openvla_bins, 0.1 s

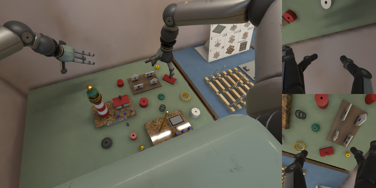R 122 -143 758, -1 53 85, -74 -58 35, 118, tips 0 -69 145, 23 103 129, 0 67 147, -23 103 129. L -361 -193 717, 4 -3 100, -100 -2 4, 61, tips 0 40 145, 23 -98 133, 0 -39 147, -23 -96 135. Base. Head -21 57. Camera 1532, 0 -54 -84

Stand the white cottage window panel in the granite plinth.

118 119 141 130 132 139 203 128 130 128 128 128 128 128 125 128 128 128 128 128 128 128 128 128 128 123 128 128 128 128 128 128 128 128 128 128 128 128 128 128 128 128 128
